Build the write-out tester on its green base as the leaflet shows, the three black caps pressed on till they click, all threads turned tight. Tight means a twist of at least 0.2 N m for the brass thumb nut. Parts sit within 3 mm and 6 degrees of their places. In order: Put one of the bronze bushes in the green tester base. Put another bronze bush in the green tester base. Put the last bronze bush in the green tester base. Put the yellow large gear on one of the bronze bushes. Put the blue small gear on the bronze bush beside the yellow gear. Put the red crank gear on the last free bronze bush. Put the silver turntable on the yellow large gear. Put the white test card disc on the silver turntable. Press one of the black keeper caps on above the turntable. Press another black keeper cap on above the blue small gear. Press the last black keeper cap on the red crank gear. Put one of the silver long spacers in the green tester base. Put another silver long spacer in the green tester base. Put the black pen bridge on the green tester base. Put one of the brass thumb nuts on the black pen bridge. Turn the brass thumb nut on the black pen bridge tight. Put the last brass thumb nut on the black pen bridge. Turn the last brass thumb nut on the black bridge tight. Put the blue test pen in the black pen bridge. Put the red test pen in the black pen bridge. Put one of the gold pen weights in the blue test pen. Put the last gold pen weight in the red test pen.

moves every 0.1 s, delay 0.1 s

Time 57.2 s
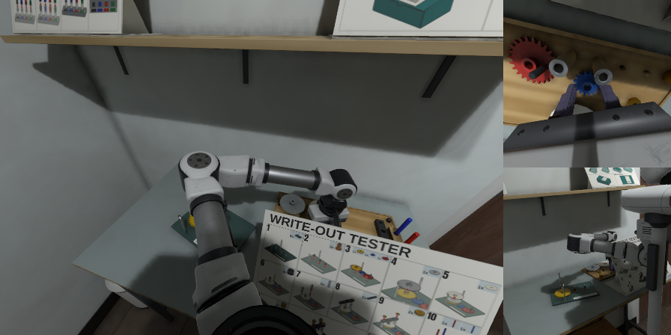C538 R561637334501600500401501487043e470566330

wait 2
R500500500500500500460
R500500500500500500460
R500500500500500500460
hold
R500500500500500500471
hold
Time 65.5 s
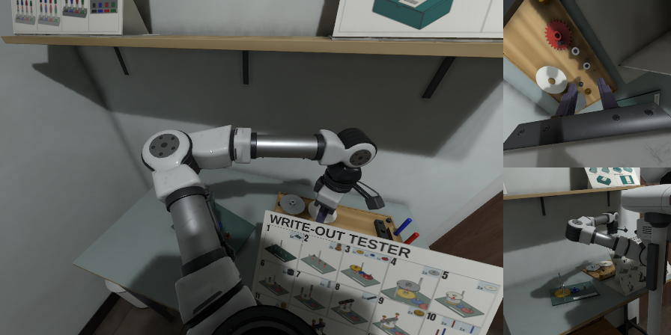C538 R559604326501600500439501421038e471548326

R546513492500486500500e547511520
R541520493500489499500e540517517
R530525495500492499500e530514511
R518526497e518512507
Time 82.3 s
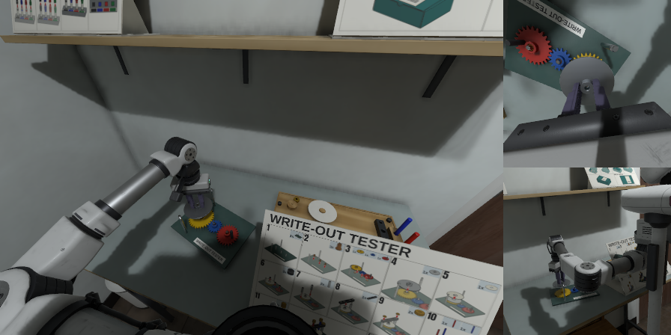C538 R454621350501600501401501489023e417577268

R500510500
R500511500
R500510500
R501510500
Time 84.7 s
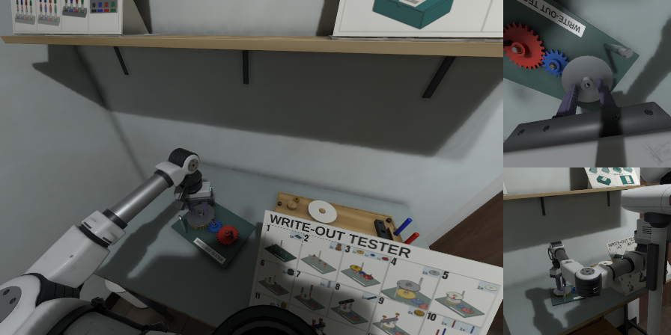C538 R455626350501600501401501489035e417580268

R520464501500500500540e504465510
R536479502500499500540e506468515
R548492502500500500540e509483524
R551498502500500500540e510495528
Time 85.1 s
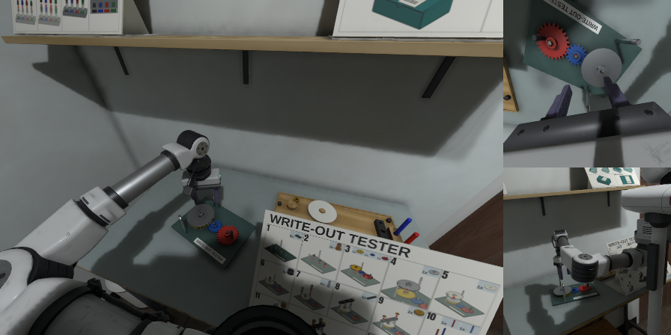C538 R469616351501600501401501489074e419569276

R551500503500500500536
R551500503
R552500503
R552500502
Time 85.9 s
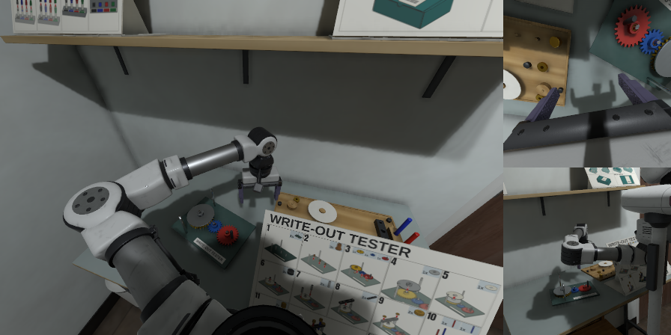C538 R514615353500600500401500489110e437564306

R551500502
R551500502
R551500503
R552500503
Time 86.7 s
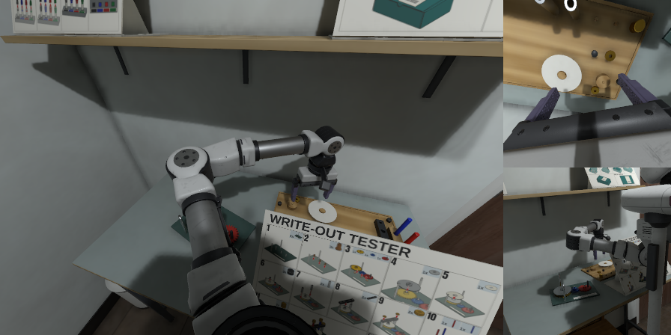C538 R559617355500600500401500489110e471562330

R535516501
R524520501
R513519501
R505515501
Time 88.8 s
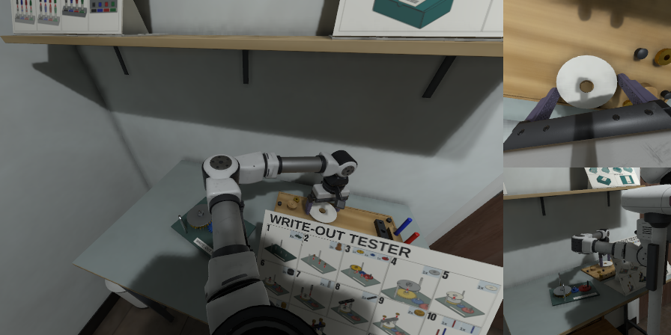C538 R570636356501600500401501488110e482571335

hold
R500500500500500500497
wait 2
R500500500500500500497
hold
R500500500500500500497
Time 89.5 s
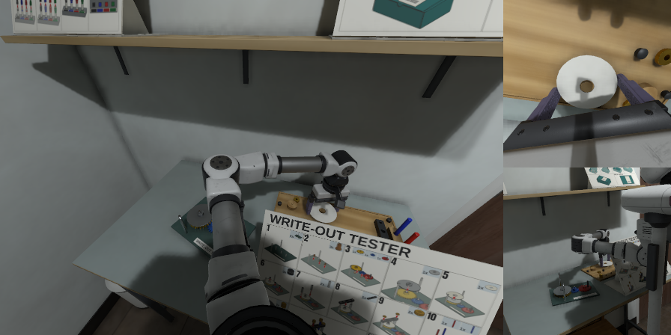C538 R570636356501600500401501488105e482571335

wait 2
R500494499
R499484499
R490477496
R476474489
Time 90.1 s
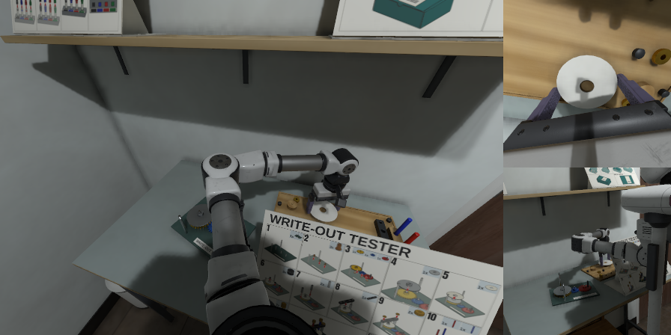C538 R570632355501600500401501489105e480568334

R464477482
R456486478
R452494477
R452499477
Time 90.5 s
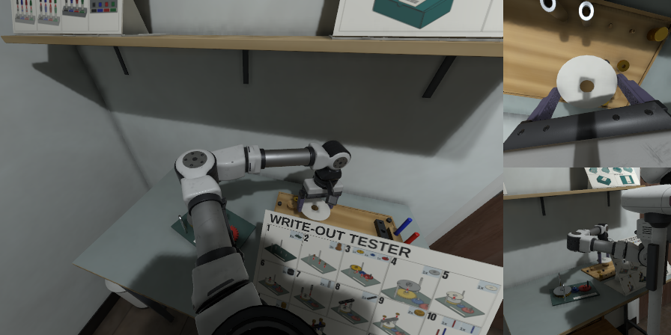C538 R553624347501600501401501489105e462564326

R451500478
R450501480
R448501484
R447500490
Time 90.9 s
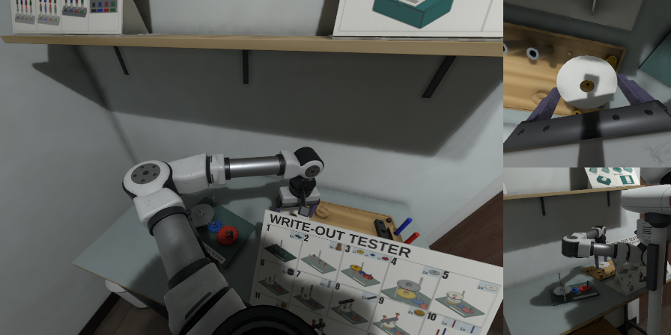C538 R532624338501600501401501489105e442564311

R447500495
R447500498
R447500502
R447500505e475511459
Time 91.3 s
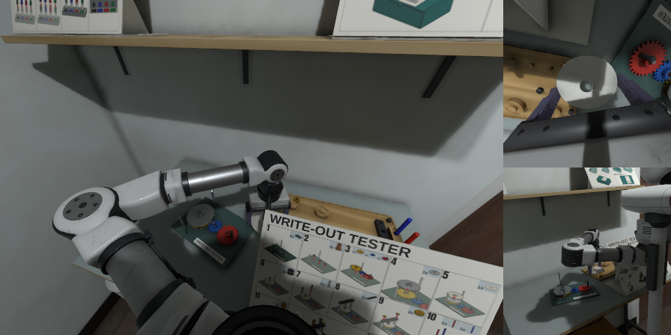C538 R509623337501600501401501489105e426567292

R447501507e480511462
R447501510e484507465
R448500511e488503469
R449500512
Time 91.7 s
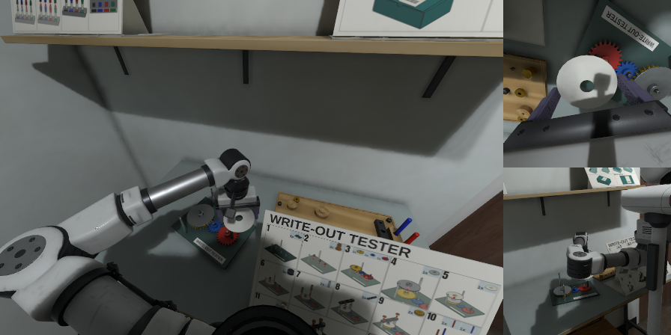C538 R486624340501600501401501489105e419571276

R450500514
R453500515
R459500513
R466500511
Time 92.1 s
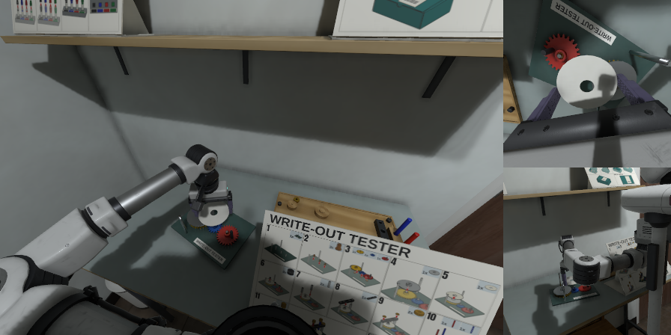C538 R465624346501600501401501489105e417572268

R475500509
R483500506
R490500503
hold
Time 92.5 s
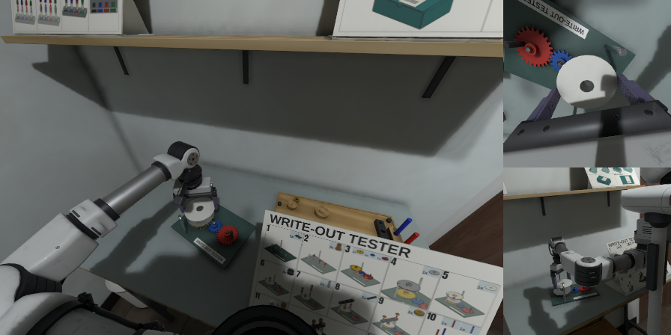C538 R455624350501600501401501489105e416572267

hold
hold
R500500501
hold
hold
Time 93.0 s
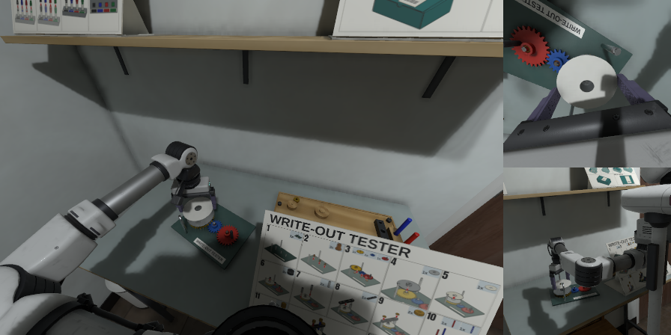C538 R454624350501600501401501489105e417572267

hold
R501507501
R501513501
R501514501
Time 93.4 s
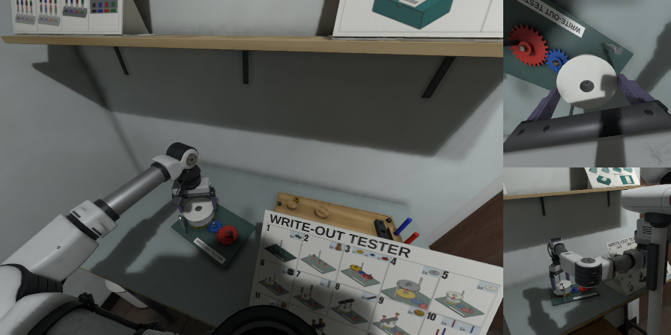C538 R454627350501600501401501489105e416573267

R501512501
R500511501
R500511500
R500509500
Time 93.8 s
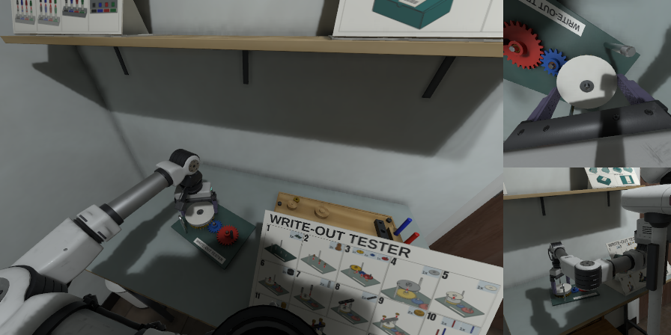C538 R454631351501600501401501488105e416576268

R500509500
R500510500
hold
hold
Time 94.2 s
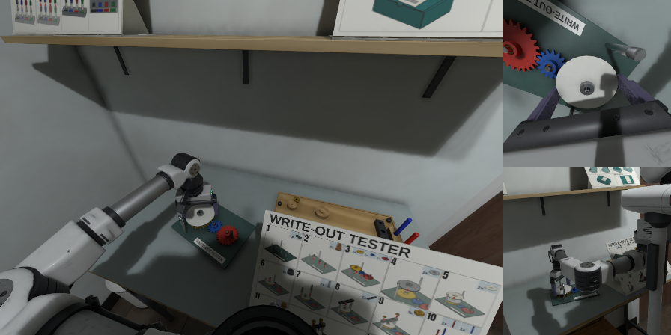C538 R455634350501600501401501489105e416577267

R500499500
hold
hold
R500500500500500500505
hold
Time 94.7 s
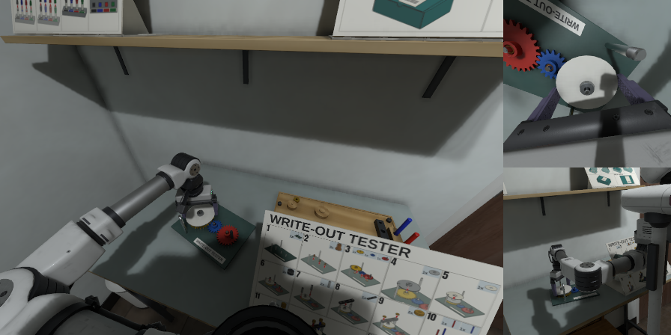C538 R455634351501600501401501488105e416577268

hold
hold
R500494500
R501484500
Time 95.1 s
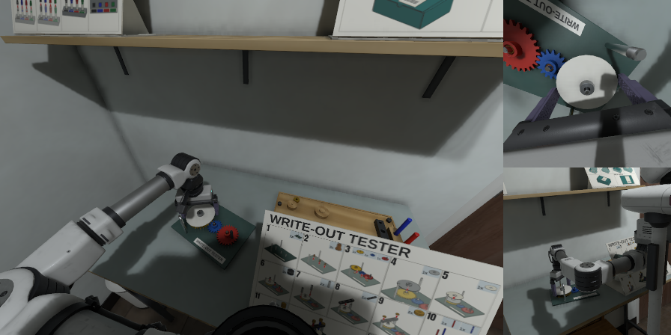C538 R455633351501600501401501488110e416576268

R510475499500499500460
R524470499500497500460
R537475498500494500460
R546486497500491500500
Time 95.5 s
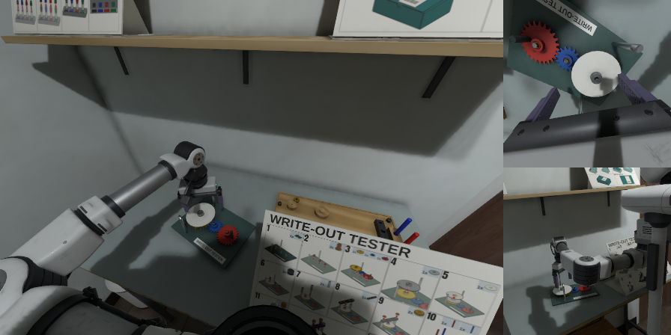C538 R464622350500600501401501484095e418570271

R550495497500489499460
R551501497499489499460
R552503497499490499462
R552504497500490500500
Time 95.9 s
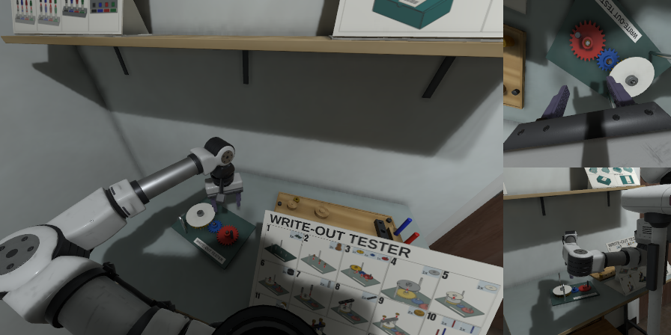C538 R486621349501600500405501468062e422567283

R551504497500490500500
R551504497500490499500
R552503497500491499500
R551503497500491500500
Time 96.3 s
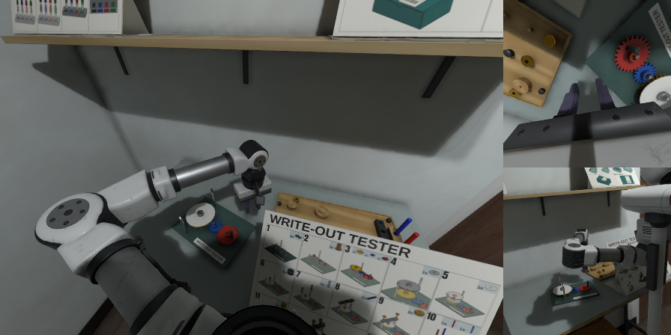C538 R509623347501600500411501454032e431565299

R551504497500490500500
R552504497500490499500
R550504497500490499500
R546505497500489500500
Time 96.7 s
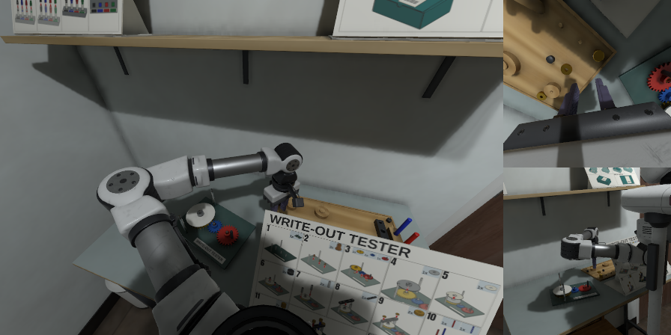C538 R531624346501600500419501441032e446563314

R540507498500490500500
R532507498500494499500
R523508498
R514508499
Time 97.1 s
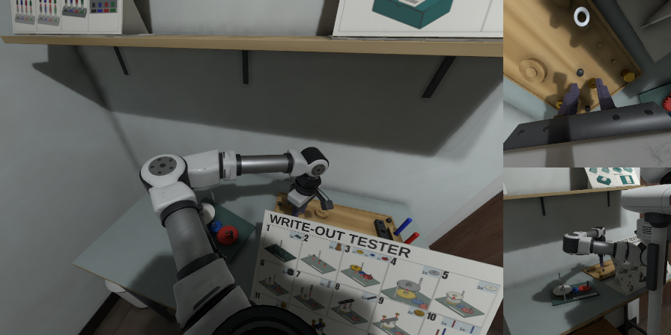C538 R545628345501600499425500434032e457563323

R507506500501500500500
R502503500
hold
hold
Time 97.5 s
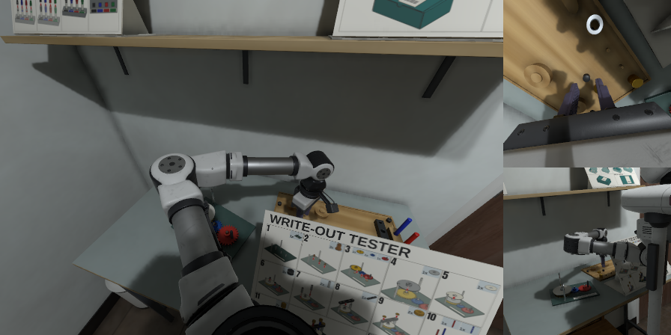C538 R547629344501600500425501434032e459564324

hold
hold
R500507501
R501515501
R501518501
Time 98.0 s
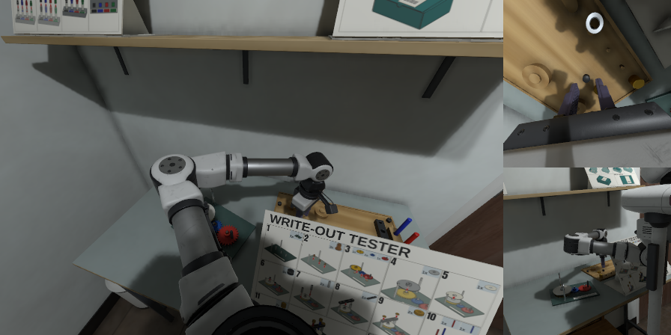C538 R547632345501600500425501434032e459565324

R501517500
R500513500
R500509500
R500505500
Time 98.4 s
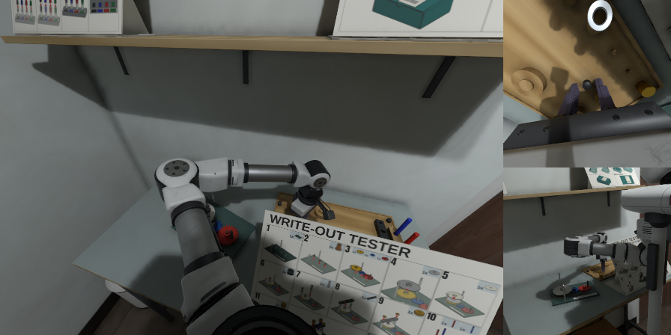C538 R547638345501600500425501434032e459568325

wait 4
R500500500500500500468
hold
hold
hold
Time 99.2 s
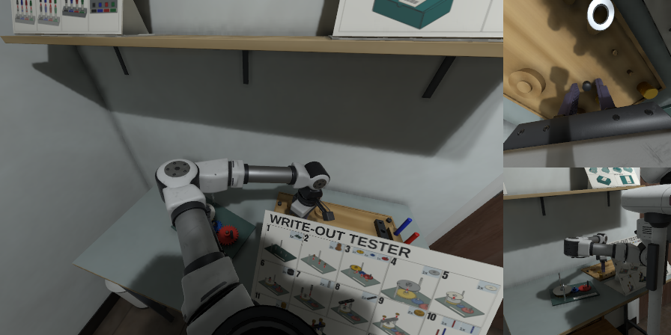C538 R547639345501600500425501434019e459568325

hold
hold
R500495500
R500485500
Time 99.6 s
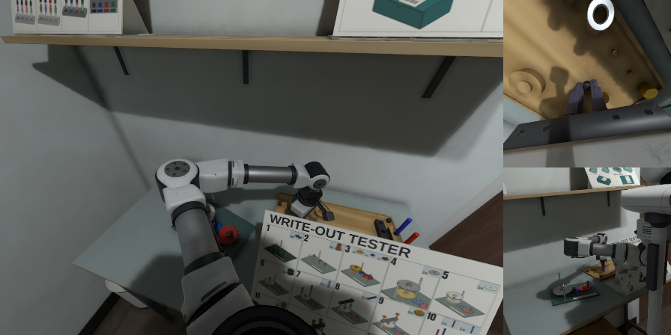C538 R547638345501600500425501434015e459568325

R493475500
R480467501500501500500e481488486
R467469502499504500500
R456479502499509500500
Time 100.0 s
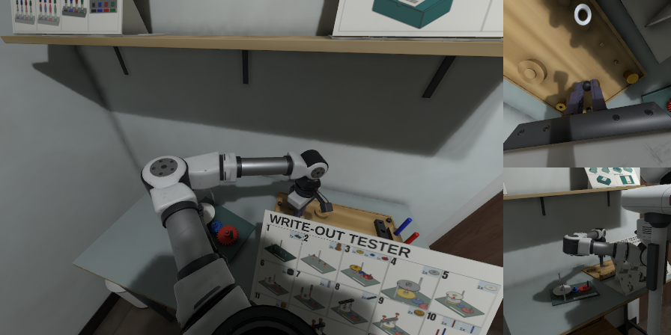C538 R540625345501600500423501436015e452563319

R451488502500511501500
R449494503500511501500
R448498503500511500500
R447499503500510500500
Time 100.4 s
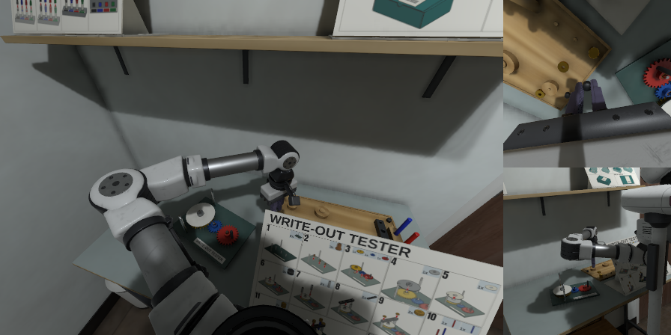C538 R517622347501600500414501450015e436564305

R447499503500509501500
R448499503500509501500
R448499503500510500500
R448498503500510500500
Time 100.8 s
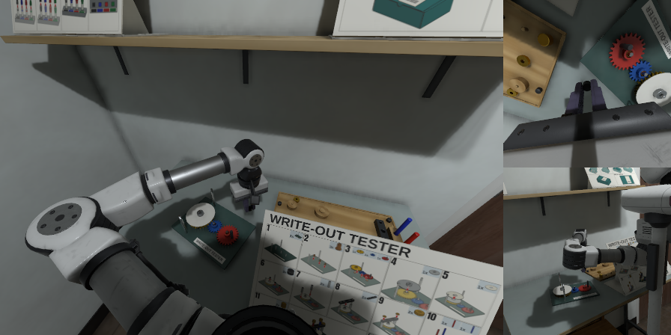C538 R494621348501600501407502463015e425566288

R448498502500510501500
R448499502500510501500
R450499503500509501500
R453499503500509500500
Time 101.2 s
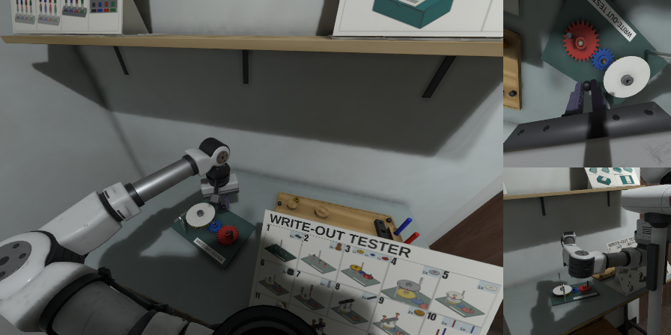C538 R472621349501600501403501477015e419568275

R459499502500508500500
R466499502500506501500
R475499501500505501500
R482500501
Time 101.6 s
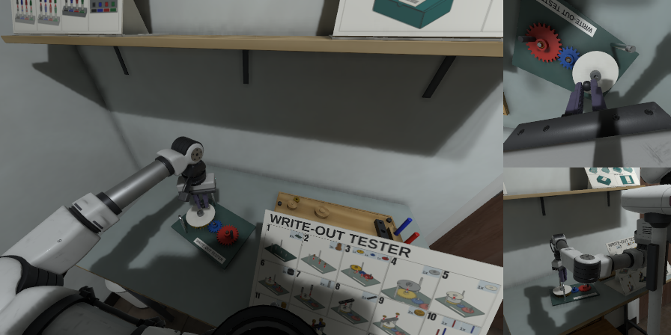C538 R457620350501600501401501487015e417570268

R490500501500502500500
R496500500
hold
hold
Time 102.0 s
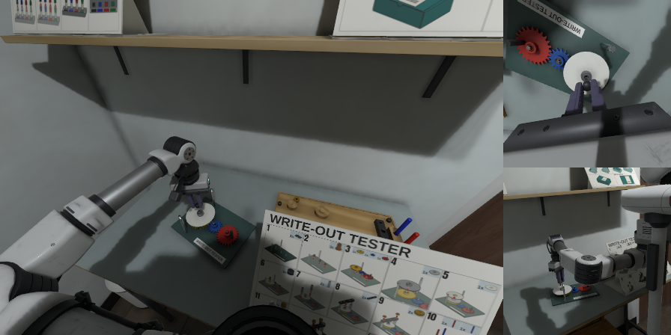C538 R454620350501600501401501489015e417570267

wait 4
R501506501
R501512501
R501513501
R501511500
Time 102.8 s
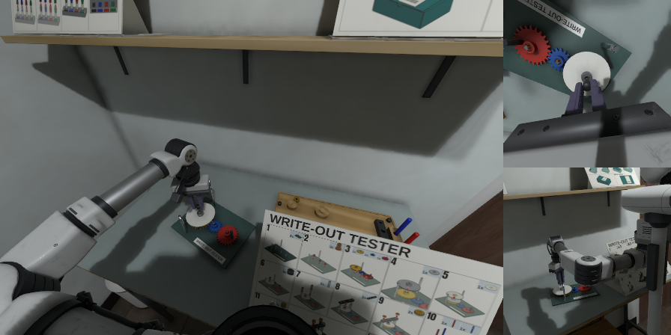C538 R454624350501600501401501489015e417572267

R501509500
R500508500
R500508500
R500508500
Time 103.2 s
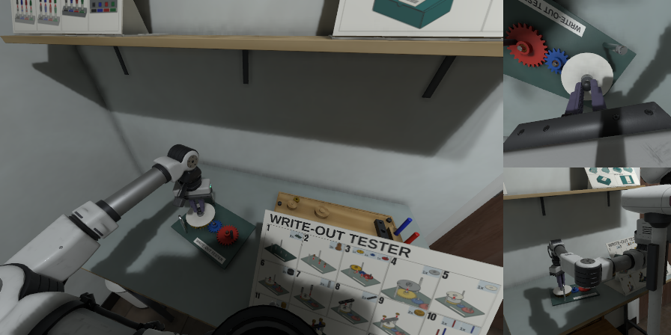C538 R455627350501600501401501489015e416573267

R500510501
R500509500
hold
hold
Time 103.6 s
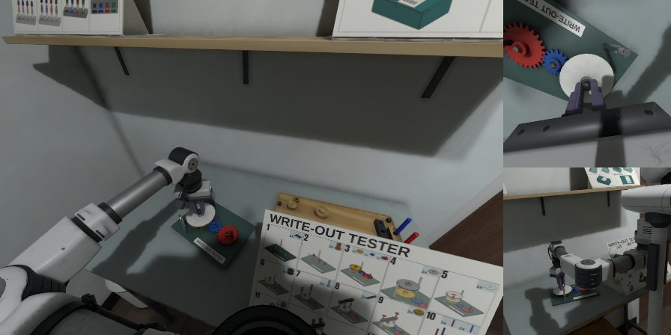C538 R454629351501600502401501489015e416574268

R501506501
R501502501
R500500501
R500498500e500502500
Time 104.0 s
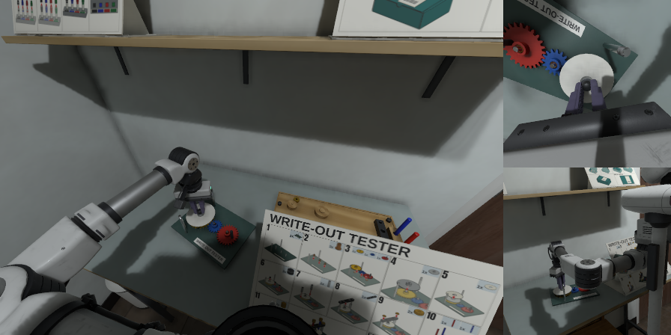C538 R454629350501600501401501489015e417574268

R500497500e500501500
Re500499500
hold
hold
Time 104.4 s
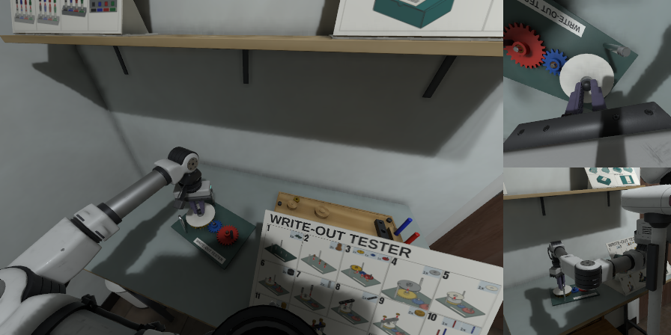C538 R454629350501600501401501489015e416575267

hold
R500497501500499501511
hold
R500497501500500500500
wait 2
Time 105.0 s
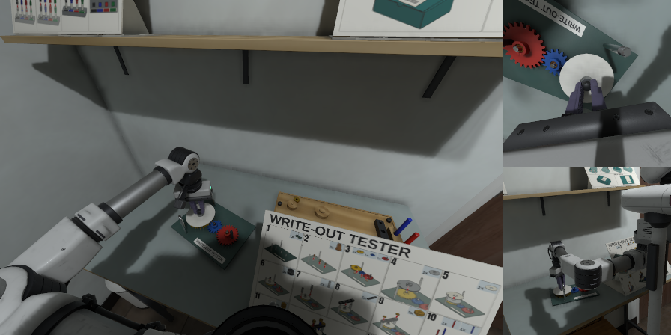C538 R454628350501600501401501488023e417574268

hold
R501496500
R503487500
R514482502500496500500
